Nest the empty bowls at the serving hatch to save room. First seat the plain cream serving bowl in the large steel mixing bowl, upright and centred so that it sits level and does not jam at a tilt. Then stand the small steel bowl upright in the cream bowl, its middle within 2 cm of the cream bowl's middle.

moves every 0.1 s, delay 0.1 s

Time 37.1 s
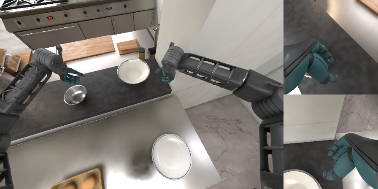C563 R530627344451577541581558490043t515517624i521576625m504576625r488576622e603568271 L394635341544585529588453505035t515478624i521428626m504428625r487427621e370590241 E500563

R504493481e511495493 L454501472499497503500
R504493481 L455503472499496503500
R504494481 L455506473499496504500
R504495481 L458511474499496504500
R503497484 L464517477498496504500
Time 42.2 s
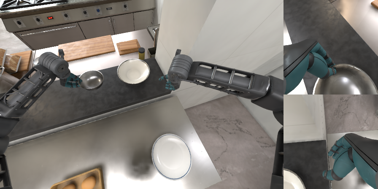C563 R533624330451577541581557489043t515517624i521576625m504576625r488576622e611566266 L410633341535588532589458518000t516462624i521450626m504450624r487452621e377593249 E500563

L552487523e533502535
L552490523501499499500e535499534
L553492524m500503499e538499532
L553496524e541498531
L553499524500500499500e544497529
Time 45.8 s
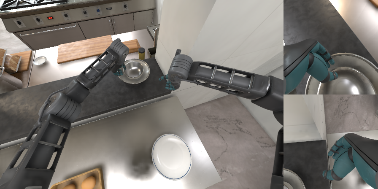C563 R533624330451577541581557489043t515517624i521576625m504576625r488576622e611566266 L465639365535587534588457520023t515473625i521434626m504436625r487436622e421593277 E500563

L479478464
L478482456i500501500e454505481
L478484454t500505500i500495500m500494500r500494500
L480485457499501500500t500513500i500488500m500487500r500487500
L483487462r500490500
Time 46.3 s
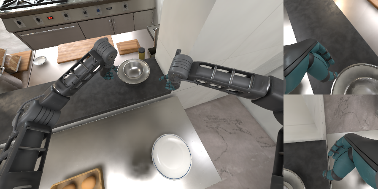C563 R533624330451577541581558489043t515517624i521576625m504576625r488576622e611566266 L454628346535587535588456520027t515474625i521432626m504432625r487431622e399596268 E500563

L487490471i500493500r500493500
L491494480
L495497490
hold
hold
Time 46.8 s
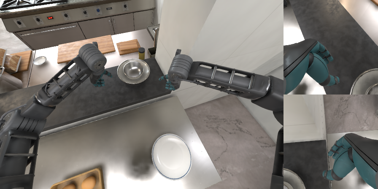C563 R533624330451577541581558489043t515517624i521576625m504576625r488576622e611566266 L449624334536587534588456520047t515484625i521423626m504423625r487422622e393596263 E500563

hold
hold
hold
hold
hold
hold
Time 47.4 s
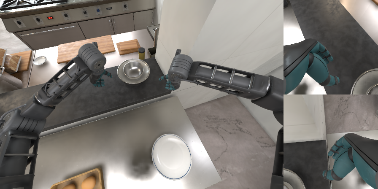C563 R533624330451577541581557489043t515517624i521576625m504576625r488576622e611566266 L449624335536587534588456520047t515485625i521423626m504423625r487422622e393596263 E500563

hold
hold
hold
hold
hold
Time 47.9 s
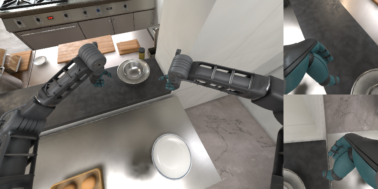C563 R533624330451577541581557489043t515517624i521576625m504576625r488576622e611566266 L449624335536587534588456520047t515485625i521423626m504423625r487422622e393596263 E500563

hold
hold
hold
hold
hold
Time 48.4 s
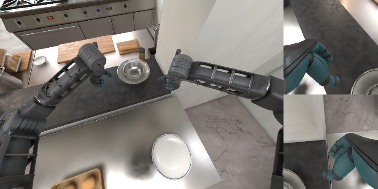C563 R533624330451577541581557489043t515517624i521576625m504576625r488576622e611566266 L449624335536587534588456520047t515485625i521423626m504423625r487422622e393596263 E500563

done
